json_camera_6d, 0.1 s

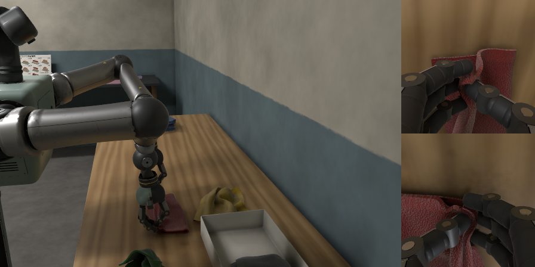R -150 298 1227, 9 95 31, -98 15 -15, 3, tips 0 -7 142, 23 4 144, 0 14 148, -23 7 145. L -177 195 1430, 8 95 31, 98 -14 16, 2, tips 0 6 142, 23 -4 144, 0 -14 148, -23 -5 145. Base. Camera 674, 0 -96 -29
{"right": {"position": [-0.150, 0.298, 1.227], "rotation": [0.190, 0.288, -0.938, -0.977, 0.147, -0.153], "gripper": 0.003, "thumb": [0.000, -0.007, 0.142], "index": [0.023, 0.004, 0.144], "middle": [0.000, 0.014, 0.148], "ring": [-0.023, 0.007, 0.145]}, "left": {"position": [-0.177, 0.195, 1.430], "rotation": [-0.198, -0.289, 0.936, 0.977, -0.139, 0.164], "gripper": 0.002, "thumb": [0.000, 0.006, 0.142], "index": [0.023, -0.004, 0.144], "middle": [0.000, -0.014, 0.148], "ring": [-0.023, -0.005, 0.145]}, "base": [0.000, 0.000, 0.000]}

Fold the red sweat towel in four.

{"right": {"position": [-0.151, 0.297, 1.227], "rotation": [0.190, 0.288, -0.939, -0.977, 0.147, -0.152], "gripper": 0.009, "thumb": [0.000, -0.017, 0.145], "index": [0.023, 0.015, 0.147], "middle": [0.000, 0.015, 0.147], "ring": [-0.023, 0.015, 0.147]}, "left": {"position": [-0.177, 0.195, 1.431], "rotation": [-0.198, -0.289, 0.937, 0.977, -0.139, 0.164], "gripper": 0.000, "thumb": [0.000, -0.002, 0.139], "index": [0.023, -0.003, 0.143], "middle": [0.000, -0.003, 0.143], "ring": [-0.023, -0.003, 0.144]}, "base": [0.000, 0.000, 0.000]}
